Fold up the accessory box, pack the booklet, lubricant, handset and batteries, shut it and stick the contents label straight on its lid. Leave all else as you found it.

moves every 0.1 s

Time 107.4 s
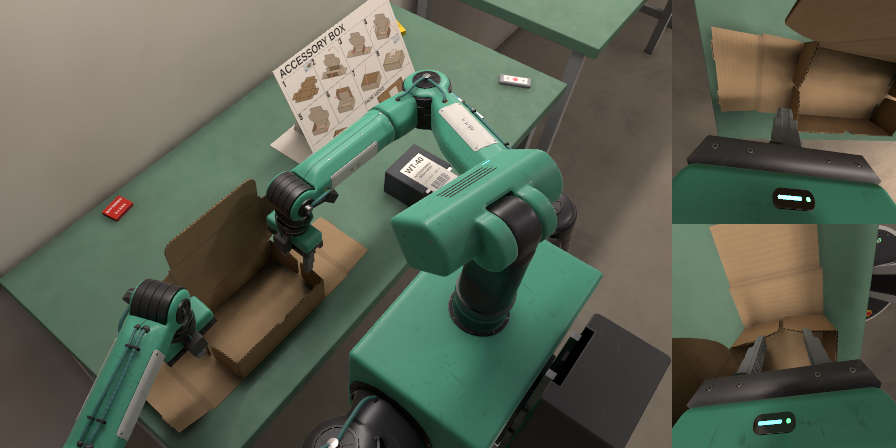C553 R479773430500600500575500434055e548716493 L434764371510599511566485574000e410723279

L454506463508500493500
L455507464508500493500
L457509466508500493500
L466519471510500491500
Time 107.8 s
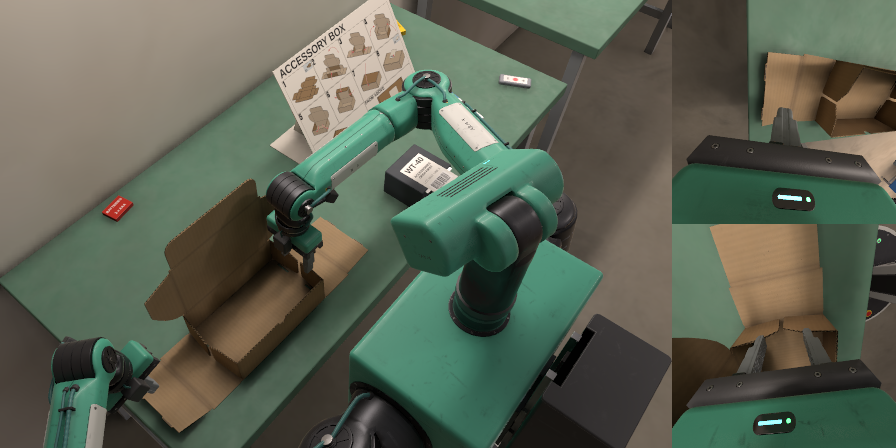C553 R479773430500600500575500434055e548716493 L417767357519596522564471571000e420719254

L475530477512500489500
L483536482513500490500
L489536487512500491500
L500530498507500494500
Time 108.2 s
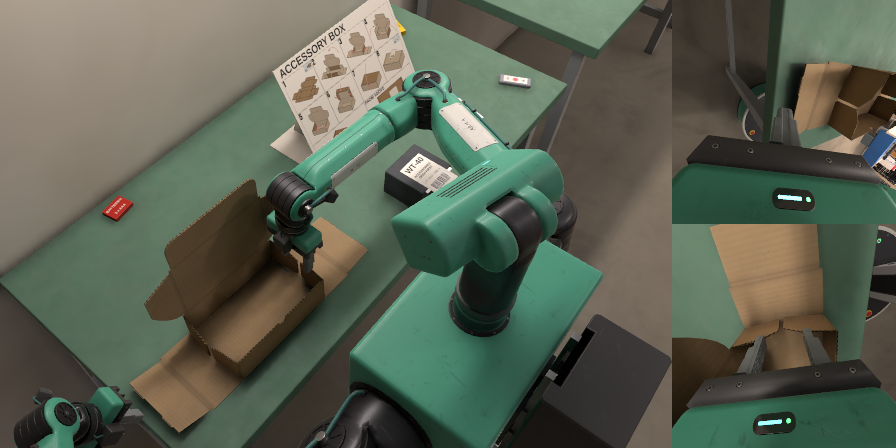C553 R479773430500600500575500434055e548716493 L408784349535585539556447563000e426719244

L509523509503500497500
L515512516
L516504517
L511500512
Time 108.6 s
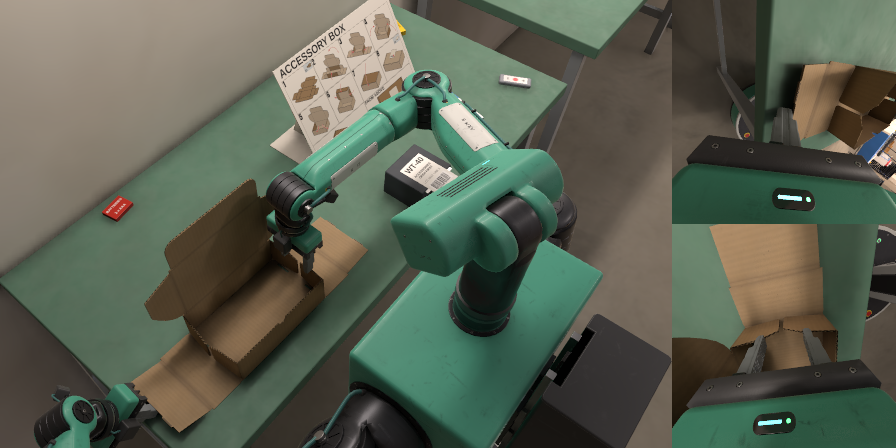C553 R479773430500600500575500434055e548716493 L414788355536584541556445563000e425723247

hold
hold
hold
R502503499 L508485504502499499500e499493499
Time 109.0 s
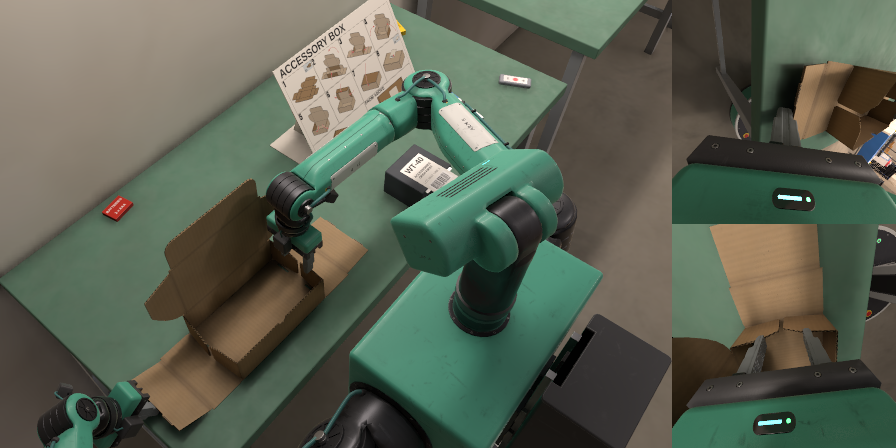C553 R479773430500600500575500434055e547716493 L414788355536584541556445563000e425724247

R502501499 L515471508504498497540
R502500500 L517466511508499494540
L516470514512500490540
L519478522516501488530
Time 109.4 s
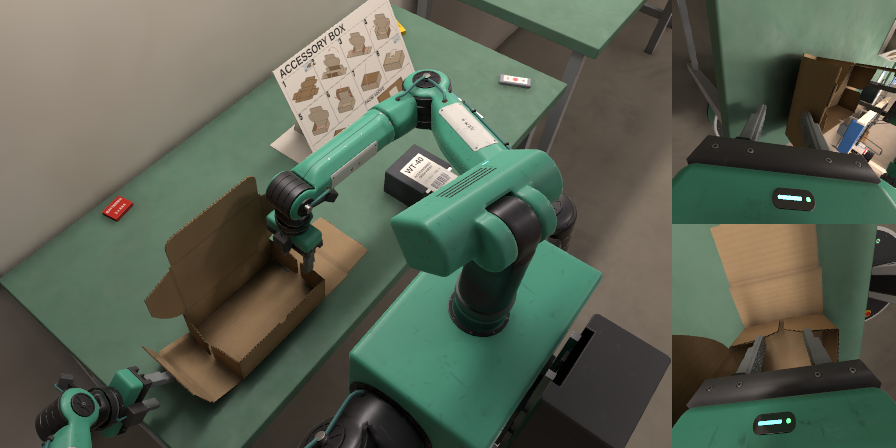C553 R479773430500600500575500434056e548716493 L421775361544573552548431555061e426720245

L522486529519501490500
R502502499 L523492533519501494500
L522496533516501498500
R502503500 L521497533511500504497
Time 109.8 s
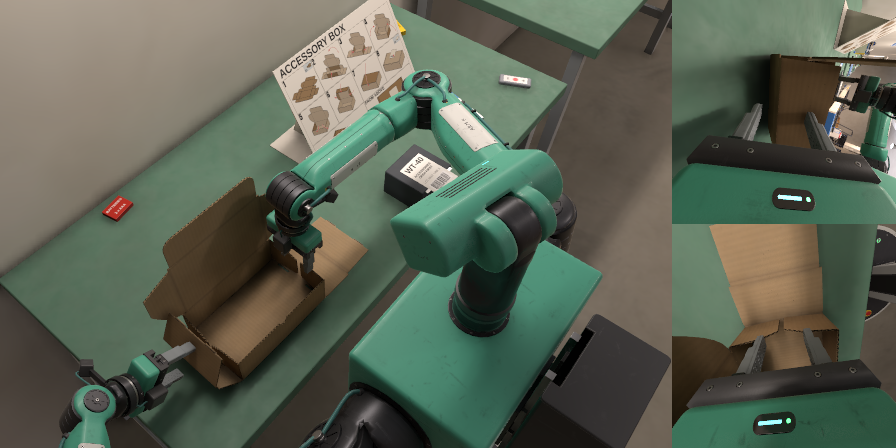C553 R479773430500600500575500434056e548716493 L430772374550554568543417534063e425726248

R502504500 L520497532507499509500
L519497531501498515493
L517498529496496520490
L513501522492494522500
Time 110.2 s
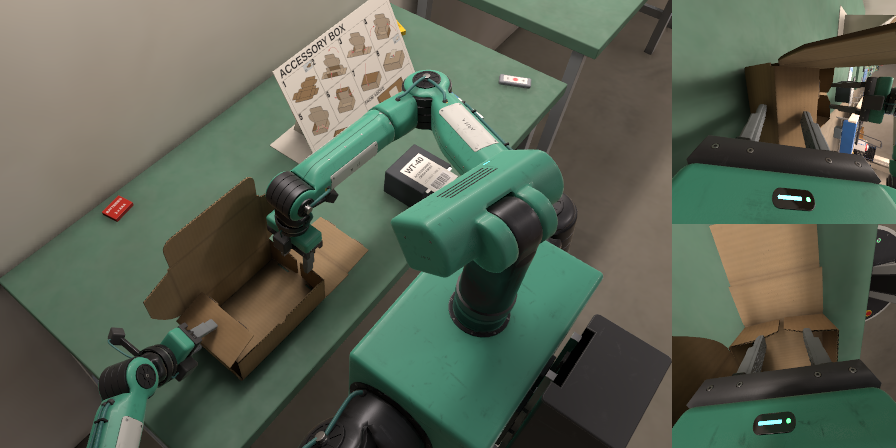C553 R479773430500600500575500434055e547716493 L438771387534564569560429536051e421730255

R502504500 L509504515489492522500
L505506509488491522500
L503508506487490522500e487506533
L504510505487489521500e487510538
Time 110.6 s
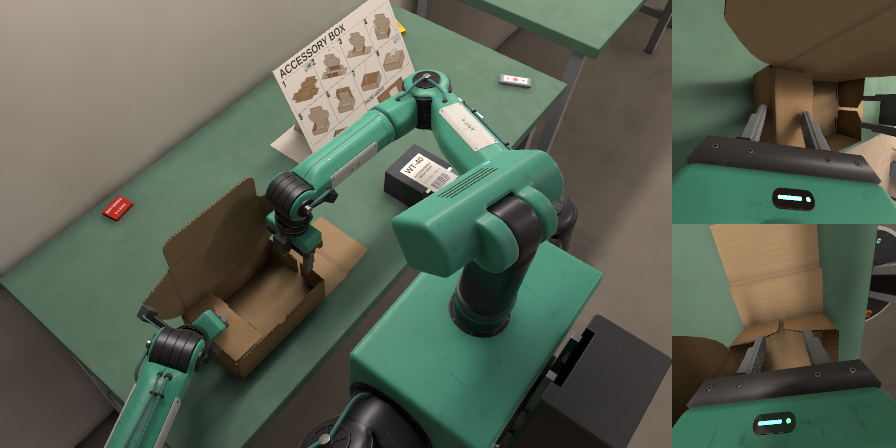C553 R479773430500600500575500434055e547716493 L439773389501582558573460556051e416730267

L503511504487489520496
L503513502486489519500
L504514500486488517494
L502516496485488516500
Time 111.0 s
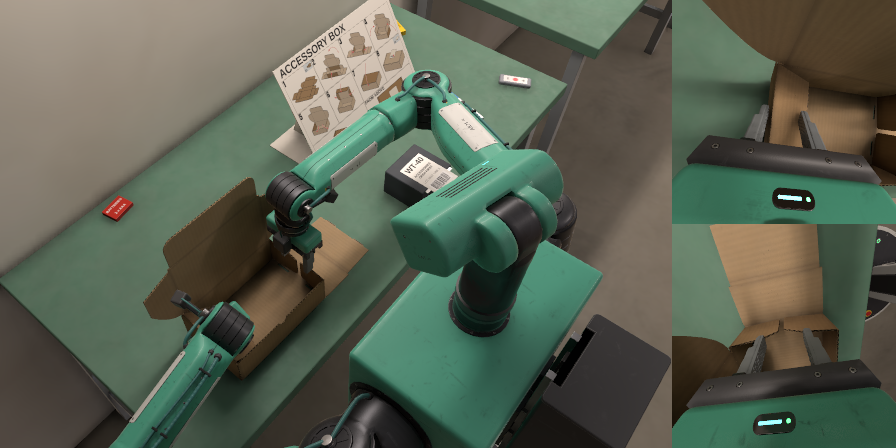C553 R479773430500600500575500434055e547716493 L439777389467586538568494573044e412736286

L501519494484488513490
L497518493487490510495
L496518494492494505490
L495513495496497502500
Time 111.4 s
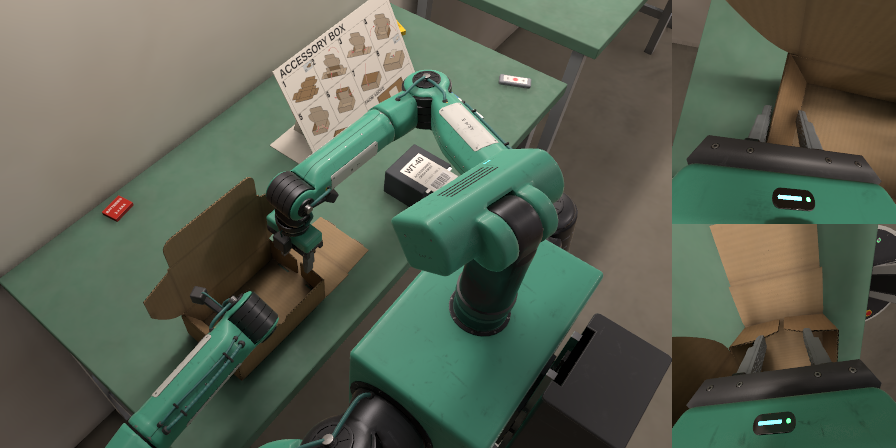C553 R479773430500600500575500434055e547716493 L437782386451585520558514580033e412740299

L496508495498499500481
L497507496
L498507497499499500490
L499506498499500500490
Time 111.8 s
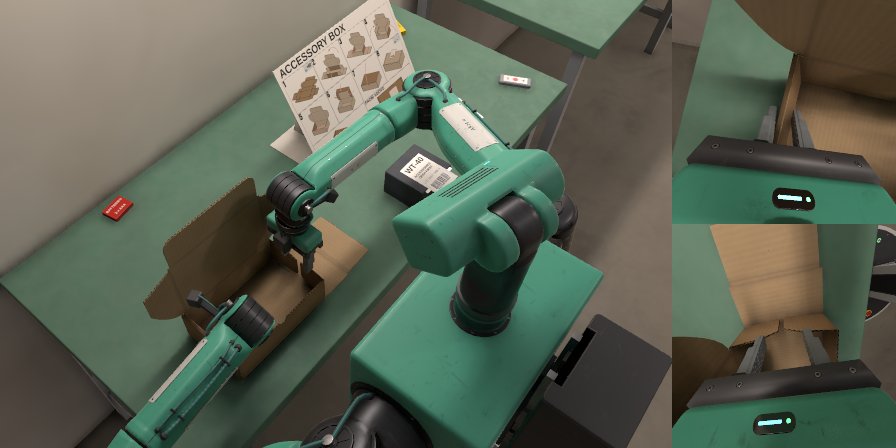C553 R479773430500600500575500434055e547716493 L436782385453585522559512580022e412740297

L499506498500501499490
L499505498501501498490
L499505498501501498490
L500504498501501499491e499497491
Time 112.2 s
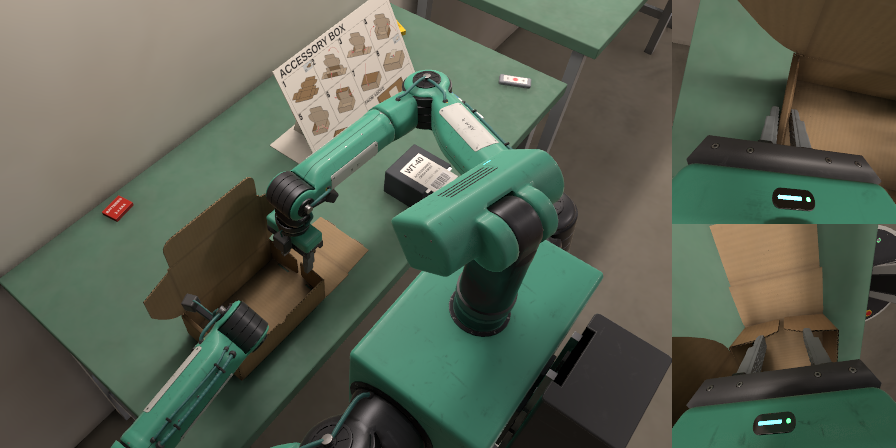C553 R479773430500600500575500434055e547716493 L436783386457586527562507578016e412739292

L500504498501502498492
L500503498502502498493
L500503498502502498494
L500503497500501499494
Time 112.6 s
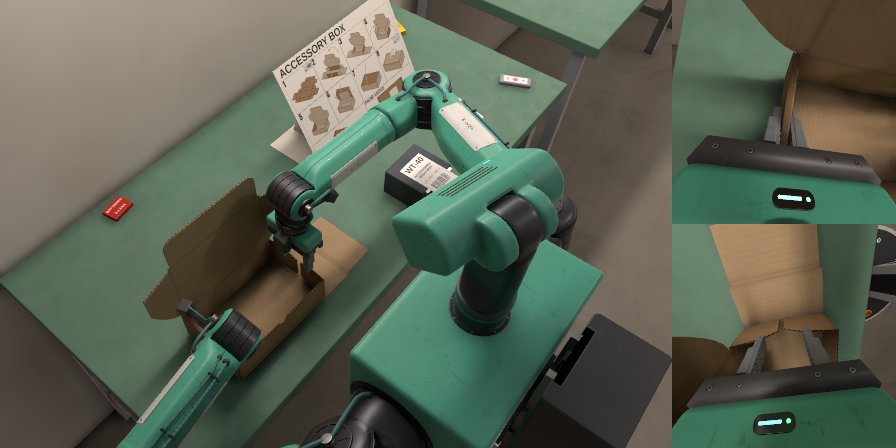C553 R479773430500600500575500434055e547716493 L436783386462586534566499575010e412738287

L500503498499500500495
L501502498499499500495
hold
L501502498
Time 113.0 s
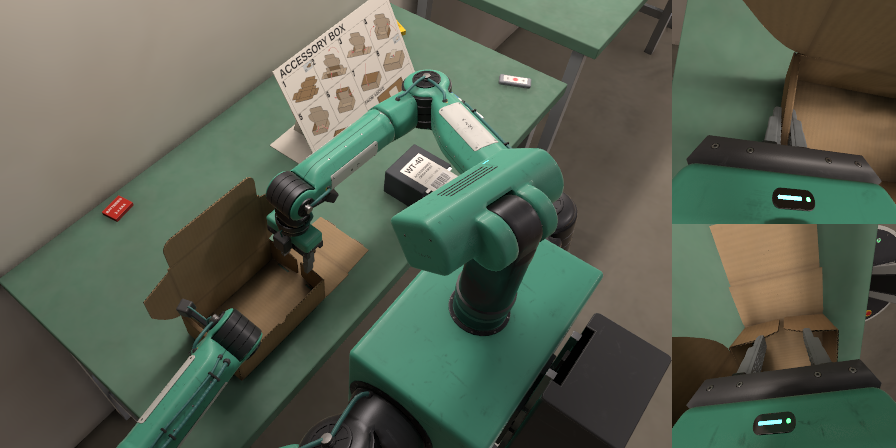C553 R479773430500600500575500434055e547716493 L436783386461586533565500576009e412738287

L501502498499500499500
hold
hold
R502501500500499500503 L501502498499500499506
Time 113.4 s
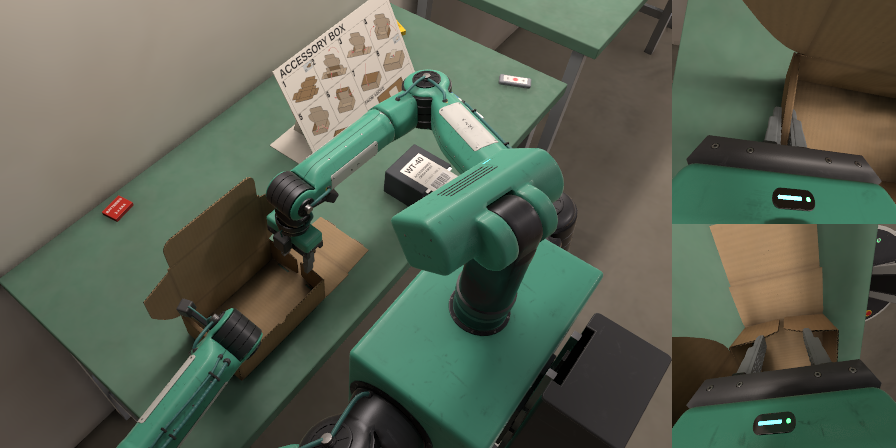C553 R479773430500600500575500434055e547716493 L436783386461586533565500576008e412738287

R504487502500495500503
R507473506500488501496 L500503498
R513475513500472503496 L500508498
R519488520500458504496 L501513498
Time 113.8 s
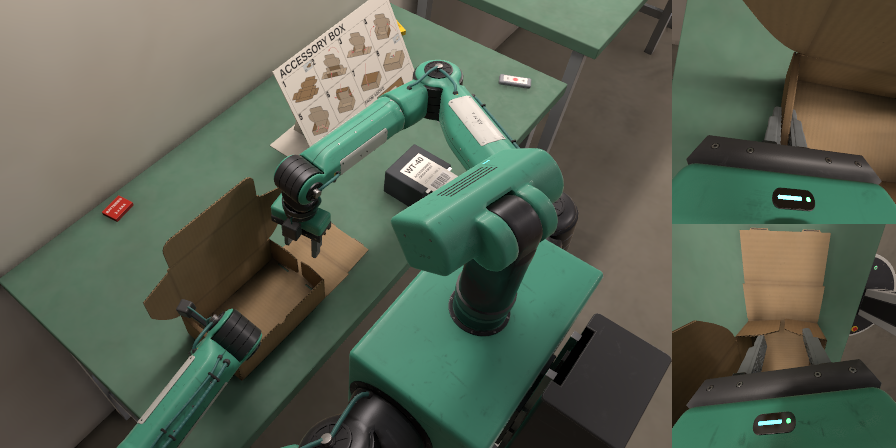C553 R484765434497600500591502459054e552712495 L436783386461586534565500576009e412738287

R522495525500452505496e544495513 L501518498
R522497525499450504496e545495511 L500520498
R521496524500450504500e543497508 L500520498499500499506
R521496524500451504500e543497506 L500521498
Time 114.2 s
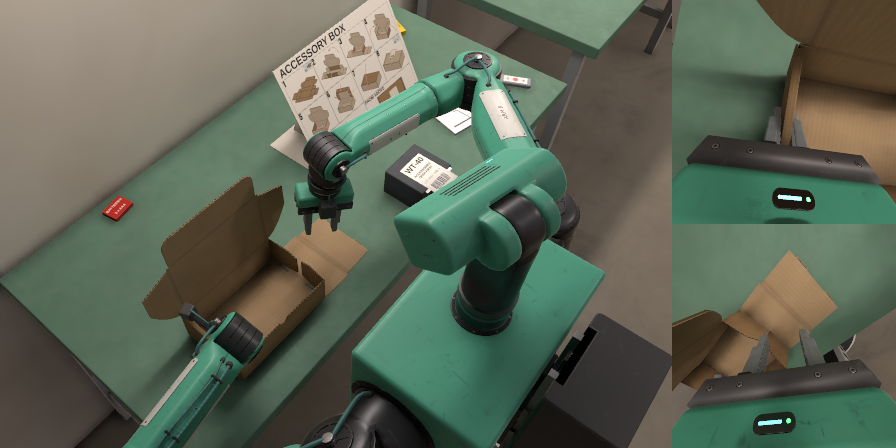C553 R492763444492600495597509522045e571709500 L436786385461586533565500576009e413739286

R521497524500451504496e543499504 L500521499
R519497521500456504500e538497502
R512498513500472502496e521500500
R504499505500488500500e507501500
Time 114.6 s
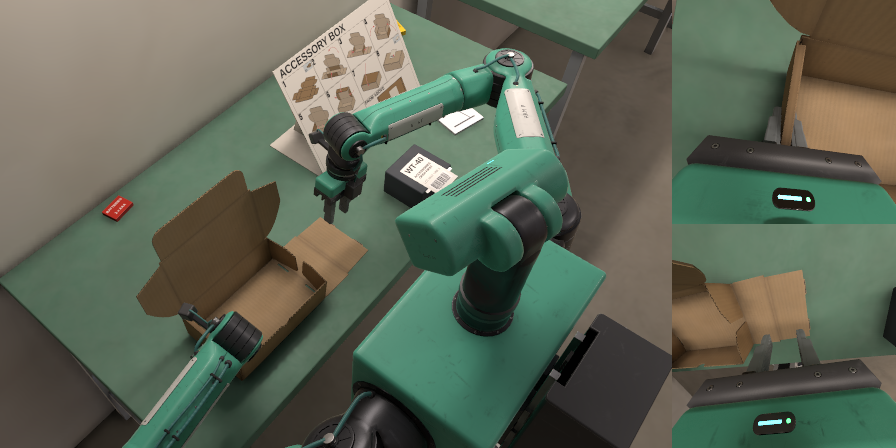C553 R500762452491599490565514574037e587709500 L437787385462587531565501576009e413739287

R499500501500497500496e501501500
Re500499500
R500499500500500500496
hold
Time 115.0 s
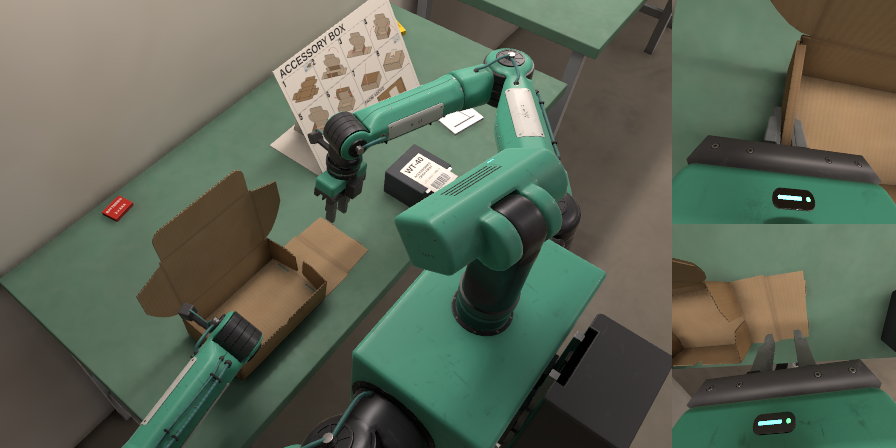C553 R500762452491599489564514575029e587709500 L437787385463587531565501576009e413739287

R499500500500500500496
hold
R499499499500500500496
R499499499
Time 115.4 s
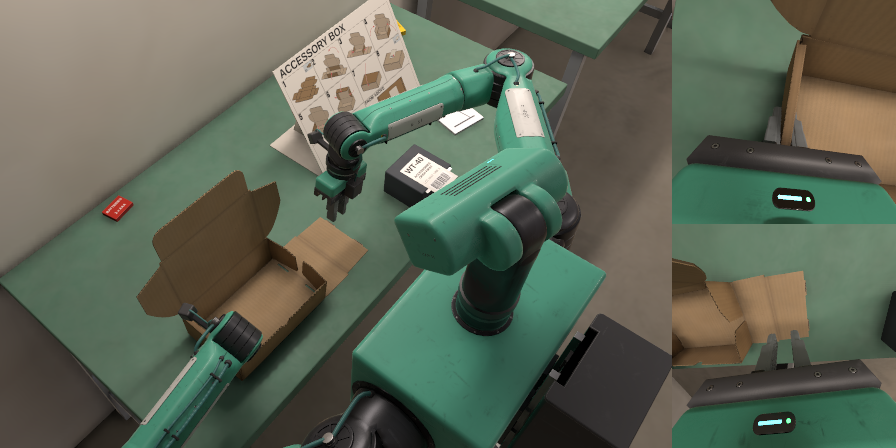C553 R500762452490599489564514575021e587709500 L437787385463587531565501576009e413739287

R498499499500500500496
R498499499
R498499499500500499496
hold
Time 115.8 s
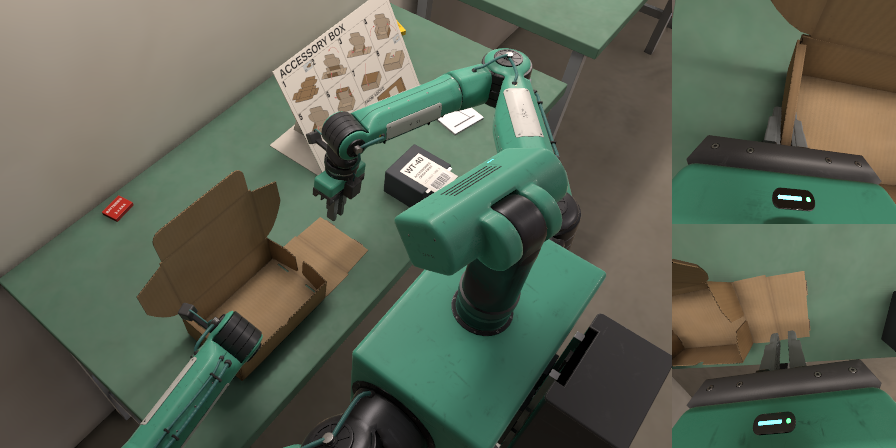C553 R499762452491599489565514575013e586709500 L437787385463587531565501576009e413739287

R500500500500500500497
hold
L498518500
L498519500
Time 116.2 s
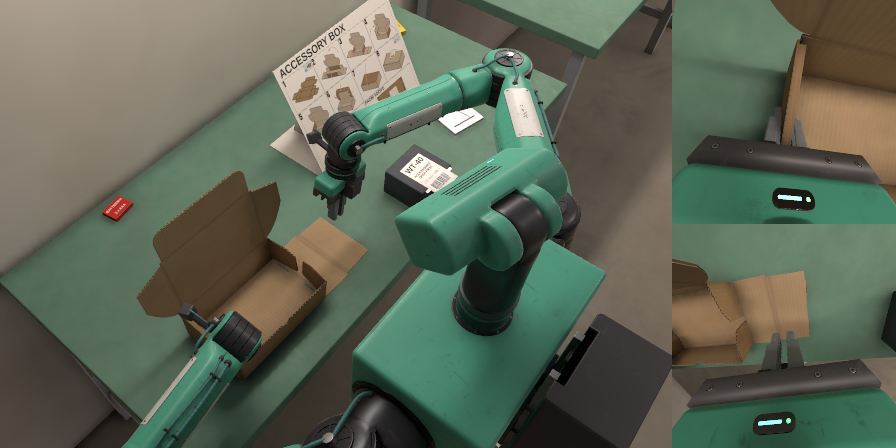C553 R500762452491599489564514575009e586709500 L437788385463588531565501576009e413739287

L498521500
L498522500
L498523500
hold
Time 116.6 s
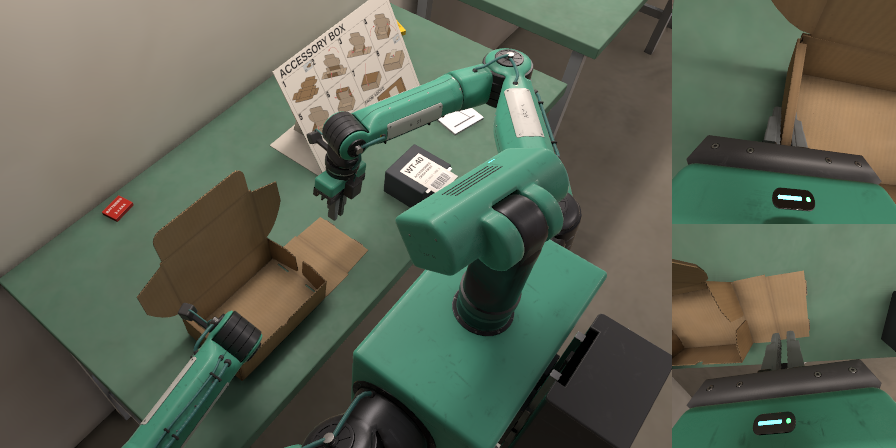C553 R500762452491599489565514575009e586709500 L437788385463588530565501576010e413739287

hold
hold
hold
hold
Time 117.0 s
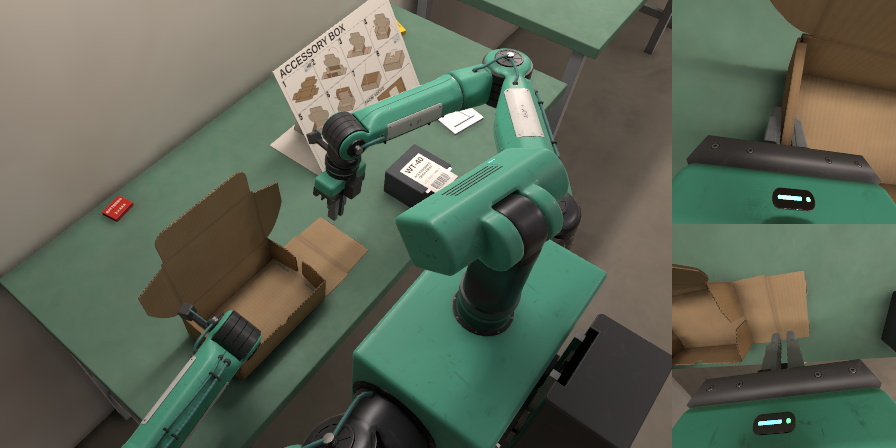C553 R500762452491599489565514575009e586709500 L437788385464588530565501576009e413739287

hold
R500501501500500501503 L497521501503500503490
R506505509496500504503 L498517501
R513509518491500507488 L499512501
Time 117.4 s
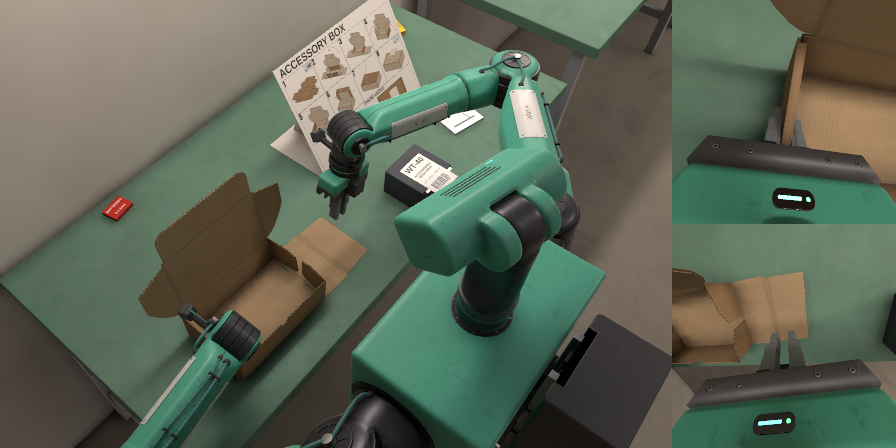C553 R501764455487598485564520574012e591709500 L437788385464588530565501576009e413739287

R517511522489500508500 L499507501
R517513520490500509500 L500502501504501502500
R514518515490500509500 L500501501506500501500
R511523511490500508500 L499501500507499499500
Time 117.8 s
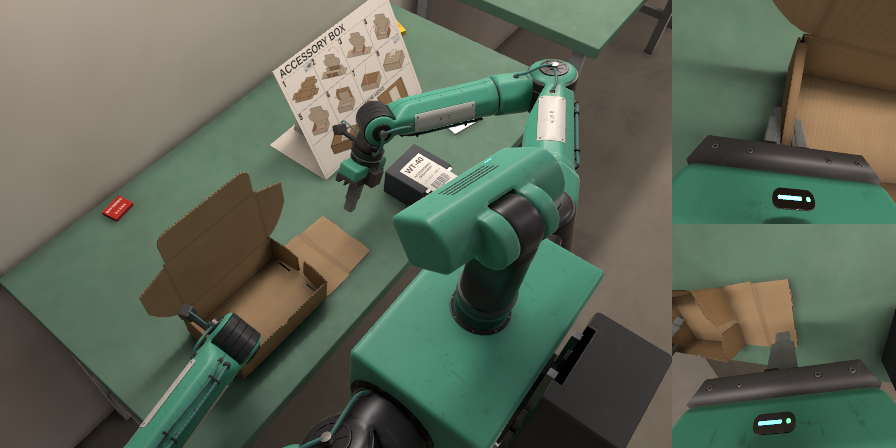C553 R507769462476593472560537571000e611712497 L437787385464587533566499575009e413739285

R509528509490500508500 L498503500507499497500
R506530507491500508500 L498503500507499496500
R501533501495500505500 L499503500506500498500
R496533494498500502500 L499503500504499499500
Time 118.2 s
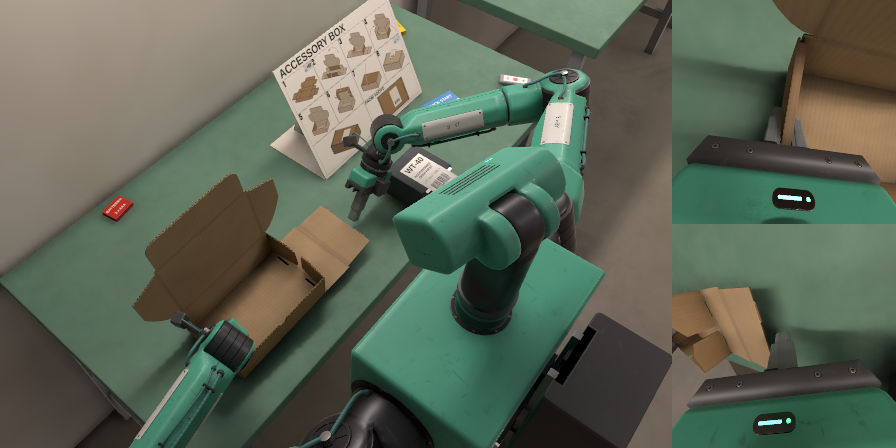C553 R509784465467586461556551565000e618716494 L437787385469587540565489575009e414739280

R488521485
R483506479e478507506
R484488479498500502500e486501505 L499504500499500504500
R487476483494500505540e494498502 L500504500496500506500
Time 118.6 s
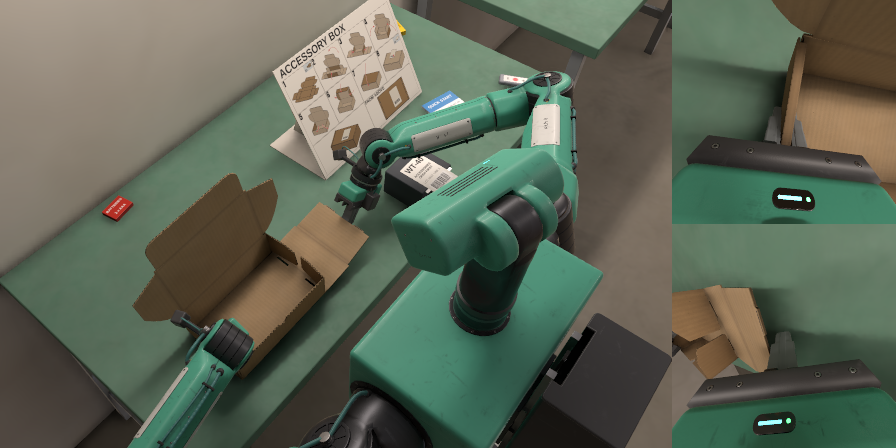C553 R503784457465584459555555564000e612719496 L437787385468587537565492575009e414739281

R488470485490500509540 L500503500495500508500
R487471484487500512540 L500504500495500507500e497502516
R482478479486500515540 L500504500497500505500
R475486474487500517523
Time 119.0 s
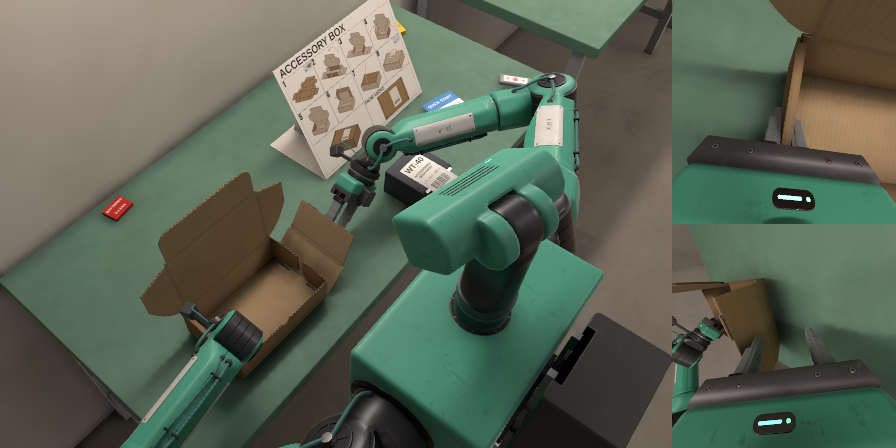C553 R496774449450567444542575552064e613720495 L437787385463587531566501575009e413739287

R472493472491499517500
R471496473496499515497
R472497475502500512500e476511503
R472497476508500509490e470502506
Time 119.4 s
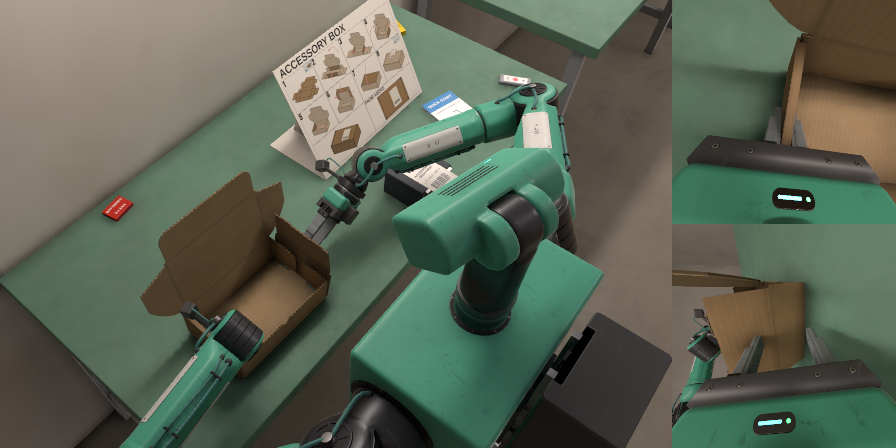C553 R485772440439554441527583549064e606726495 L437787385463588531566501575009e413739288

R475497477514501504500e462489509
R478498479518503499487
R482499483521506496500
R486504487523508494500
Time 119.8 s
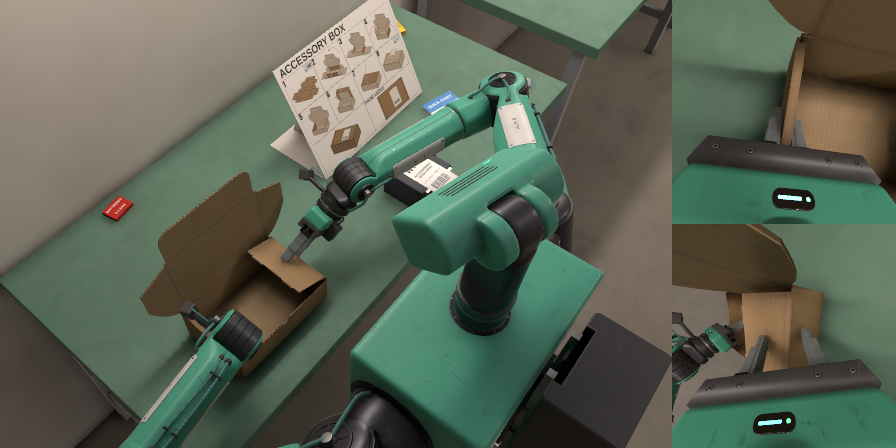C553 R474771431437568462530566569050e590722499 L437787385463588531565501576009e413739288

R491506492524509492500
R494508496524510491500
R495510496523511491500
R497511496522512490496
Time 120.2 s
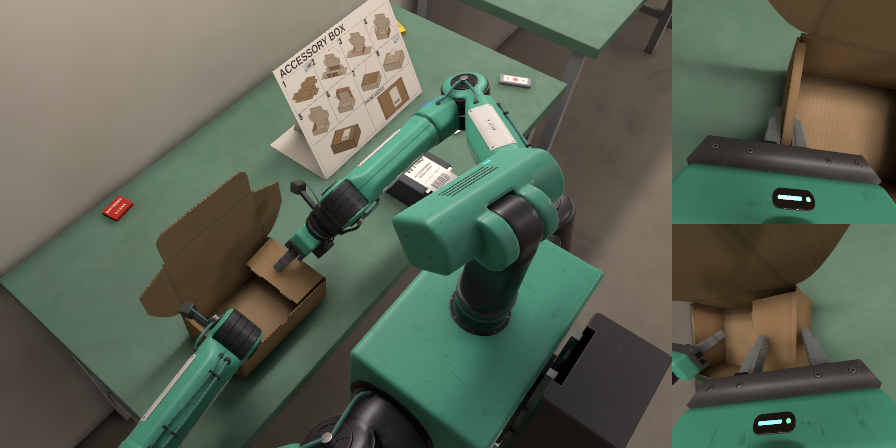C553 R473774430445583499548533581051e569722498 L437788385464588530565501576009e413739288

R499512496521512490500
R501514496519512489493 L500502500
R504518498518512488500
R508520499516512487490
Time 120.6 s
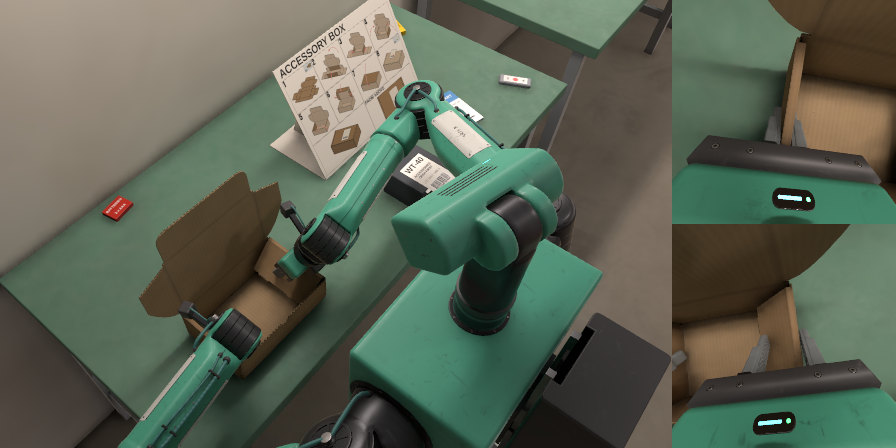C553 R473779431462586534565499576040e545722491 L437788385464589529565501576009e413739288

R508519504512510489492
R507518506507507492490
R505515506504505496490
R504509505501502498490
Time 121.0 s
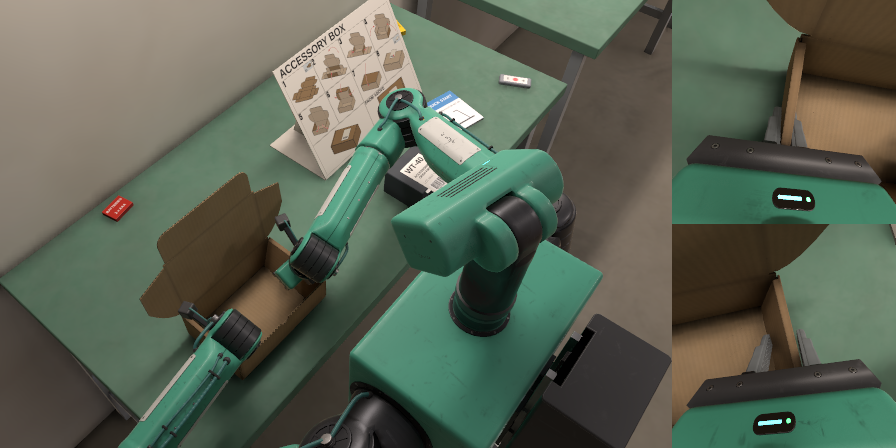C553 R475783432473585545570486570038e537723486 L437788385464589529565501576009e413739288

R504505504500501499500
R505503505
R505503505501501499490
R505503504500500500490
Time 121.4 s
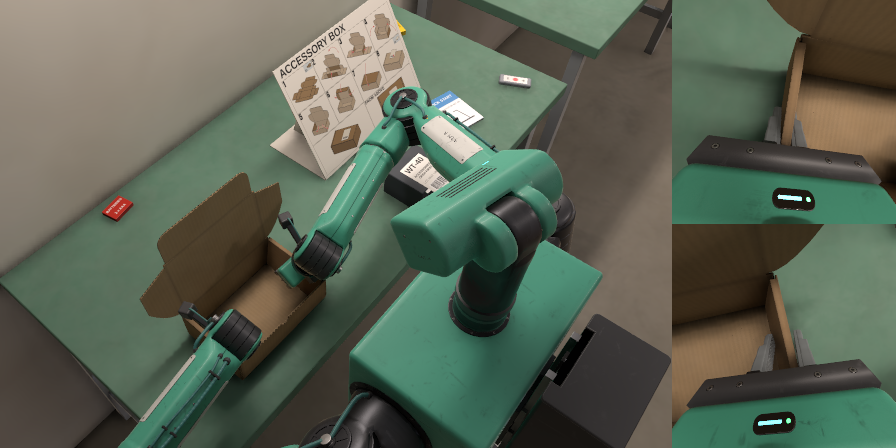C553 R476783433470585543570489571027e539723488 L437788385464588530565501576009e413739288

R505504503499499500490
R504504503498499500490
R504504502498499500490
R503504501497498501490
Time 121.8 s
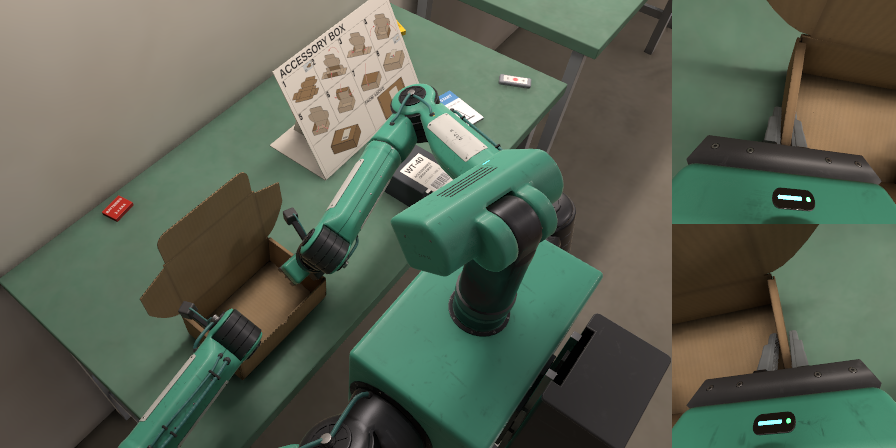C553 R476783433465586538567496574015e543723490 L437788385464588530565501576009e413739288

R503504500497498501492
R503504500497498501493
R502504500498499500494
R502504500499500498495
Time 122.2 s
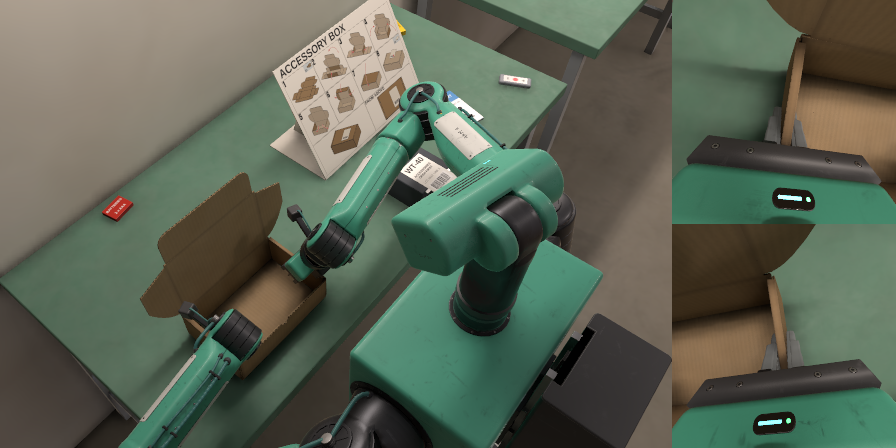C553 R476783433461586533565501576009e548723492 L437788385464588530565501576009e413739288

R502504500500500498495
hold
hold
R503504501499500499506
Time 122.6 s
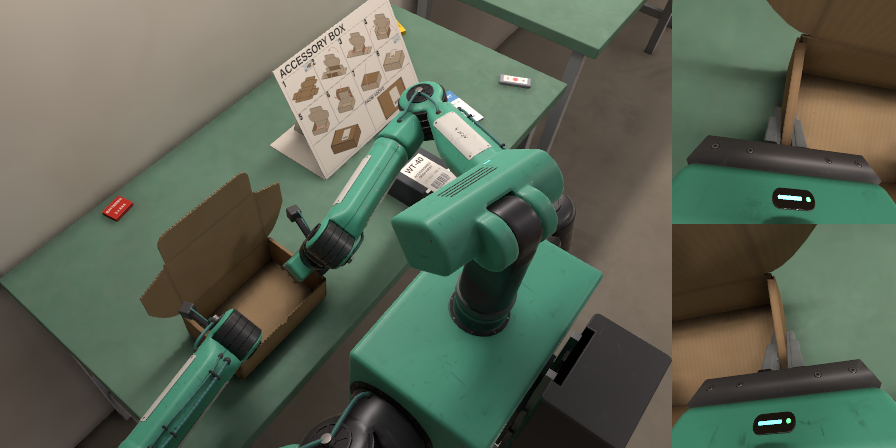C553 R476783433461586533565500576009e548723492 L437788385464588530565501576009e413739288

R504505502
R504509502
R504514502
R503518502
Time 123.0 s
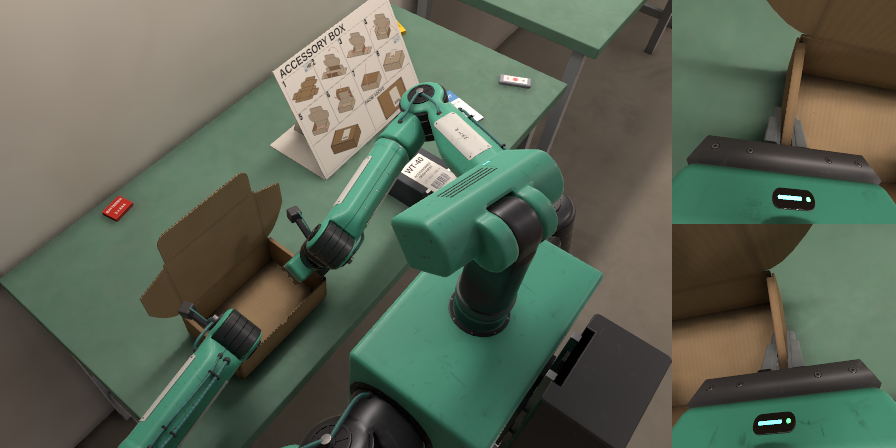C553 R476785433461586533565500576010e548724492 L437788385464589529565501576009e413739288

R503520502
R503520502
R503519503500501499506
R503519503
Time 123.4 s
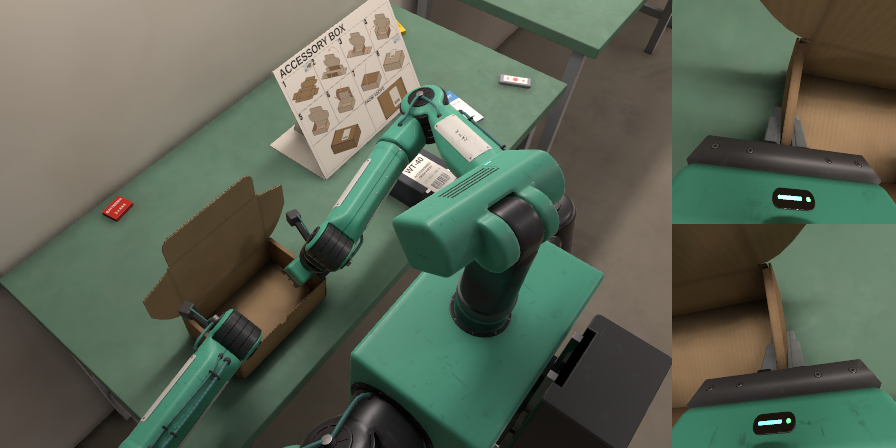C553 R477788433463588531565500576010e548725491 L437788385464588530565501576009e413739288

R502517504
hold
hold
R501512503503501502510 L499501501503500504510
